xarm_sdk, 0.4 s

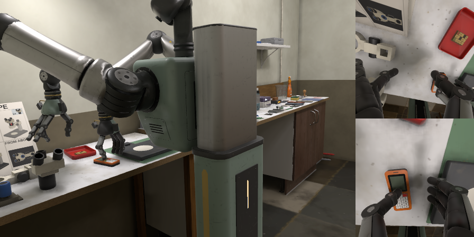R 445 66 34, 0 -5 -100, 22 -97 4, 54, tips 0 -37 144, 23 35 146, 0 35 147, -23 35 147. L 524 246 135, 1 0 -100, 22 -97 0, 70, tips 0 44 144, 23 -103 129, 0 -43 145, -23 -103 129. Base. Camera -578 661 372, 70 -69 -17, -70 -71 -4
right.set_servo_cartesian([445.2, 65.9, 33.9, 177.5, 0.7, 12.7])
right.set_gripper_position(367)
right.move_thumb(0.0, -37.1, 144.2)
right.move_index(23.0, 35.0, 146.4)
right.move_middle(0.0, 35.0, 146.8)
right.move_ring(-23.0, 35.0, 146.7)
left.set_servo_cartesian([523.8, 246.4, 134.7, 179.9, -0.3, 13.0])
left.set_gripper_position(470)
left.move_thumb(0.0, 44.4, 143.6)
left.move_index(23.0, -102.6, 129.1)
left.move_middle(0.0, -43.0, 144.9)
left.move_ring(-23.0, -102.6, 129.2)
base.move(0.0, 0.0, 0.0)

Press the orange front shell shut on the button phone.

right.set_servo_cartesian([444.9, 66.5, 20.0, 175.5, 0.2, 12.4])
right.set_gripper_position(371)
right.move_thumb(0.0, -37.5, 144.4)
right.move_index(23.0, 35.3, 146.4)
right.move_middle(0.0, 35.3, 146.8)
right.move_ring(-23.0, 35.4, 146.8)
left.set_servo_cartesian([523.4, 246.1, 135.1, 179.9, -0.3, 13.0])
left.move_thumb(0.0, 45.0, 143.8)
left.move_index(23.0, -102.5, 129.2)
left.move_middle(0.0, -42.2, 144.3)
left.move_ring(-23.0, -102.5, 129.2)
